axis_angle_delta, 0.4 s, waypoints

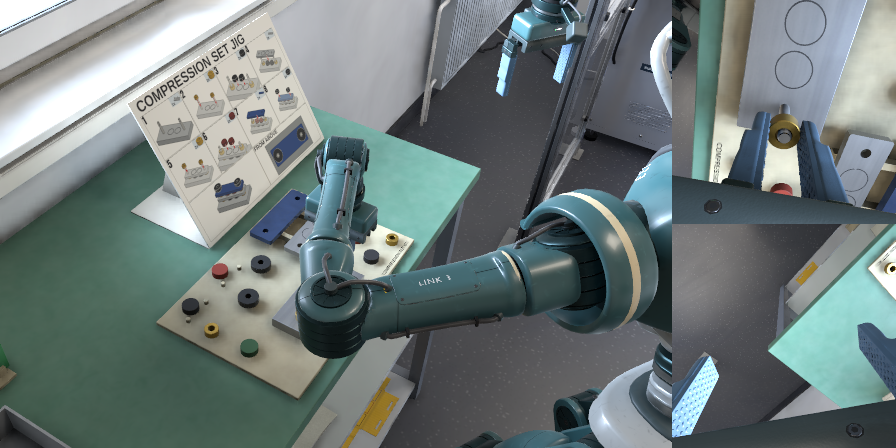R 416 17 326, 0 0 -100, 0 100 0, 110. L 381 385 81, -1 0 -100, 83 56 -1, 23. Base. Camera -366 798 933, 65 -35 -67, -43 -90 5

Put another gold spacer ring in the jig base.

right position: 0.0 0.0 0.0
left position: 0.0 0.0 -3.6; rotation: -0.27 -0.96 0.12 0.2; gripper: 1.4
base: 0.0 0.0 0.0
